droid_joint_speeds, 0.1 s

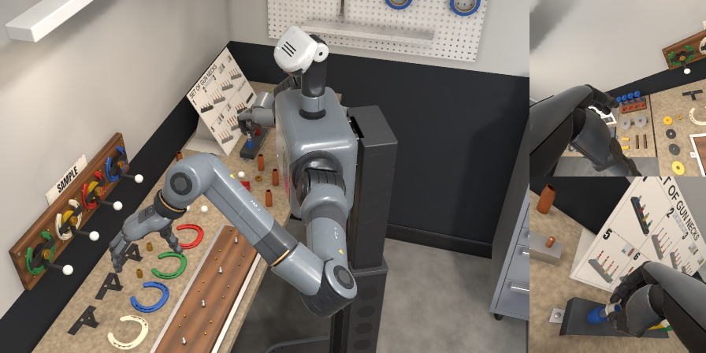R joints -45 23 33 105 18 -46 25, 151 -690 960, -12 -14 -98, 62 -79 3, 11, tips 17 35 123, 25 63 124, 6 61 125, -13 42 57. L joints 14 85 27 123 86 -96 34, 472 381 1430, 0 0 -100, -100 0 0, 96, tips 17 13 122, 29 -106 123, 6 -107 125, -18 -107 121. Torso joints 856. Base. Camera 333 1279 2318, -9 -77 -63, -99 14 -3

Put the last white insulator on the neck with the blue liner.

[0.08, -0.04, -0.05, -0.15, -0.08, 0.11, -0.01, 1.00, 0.000, 0.000, 0.000, 0.000, 0.000, 0.000, 0.000, 0.000, 0.000, 0.000, 0.000, 0.000, 0.00, 0.00, 0.01, 0.00, 0.00, 0.00, 0.00, 0.00, 0.000, 0.000, 0.000, 0.000, 0.000, 0.000, 0.000, 0.000, 0.000, 0.000, 0.000, 0.000, 0.000, 0.000, 0.000, 0.00]
